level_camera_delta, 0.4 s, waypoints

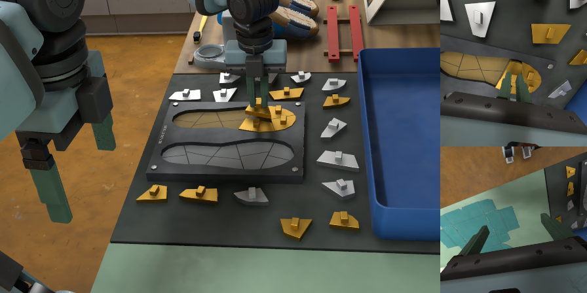R -180 396 500, 0 100 0, 23 0 97, 110. L 22 640 1004, 0 100 0, 99 0 -13, 11. Base. Camera 695, -5 60 80, 100 9 0

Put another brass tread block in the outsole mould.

R500500500 L500505500500500500489 B500500500
